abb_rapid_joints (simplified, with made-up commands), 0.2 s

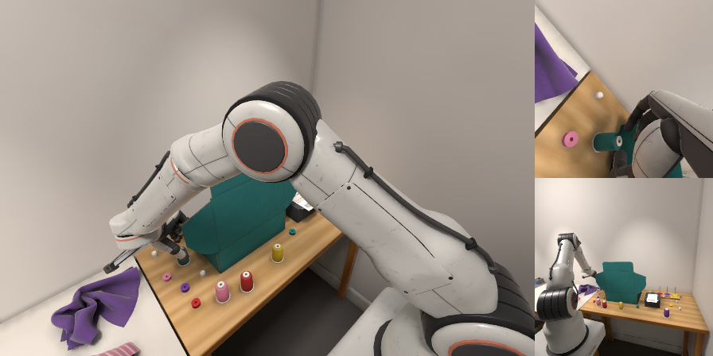R joints -30 45 89 -76 53 61, 701 192 65, -6 -42 -90, 99 -12 -1, 24, tips 24 35 155, 24 98 157, 9 62 105, -14 57 94, -30 55 85. Torso joints 562. Base. Camera 97 321 675, 66 -54 -53, -64 -77 -1
MoveAbsJ [-29.7,45.4,89.2,-76.4,52.6,60.6], v10, fine, tool0;
g_MoveTo 23.6;
Set_thumb [23.9,35.1,154.7];
Set_index [23.8,98.4,156.6];
Set_middle [8.6,61.7,105.4];
Set_ring [-14.1,56.9,94.1];
Set_little [-29.7,55.5,84.7];
Set_torso [562.4];
Set_base [0.0,0.0,0.0];

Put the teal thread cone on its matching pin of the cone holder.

MoveAbsJ [-29.7,46.8,89.2,-77.7,51.7,62.9], v80, fine, tool0;
g_MoveTo 23.7;
Set_thumb [24.0,35.3,154.7];
Set_index [23.8,98.4,156.3];
Set_middle [8.5,61.8,104.9];
Set_ring [-14.2,57.4,94.0];
Set_little [-29.8,55.1,84.8];
Set_base [0.0,0.1,0.0];
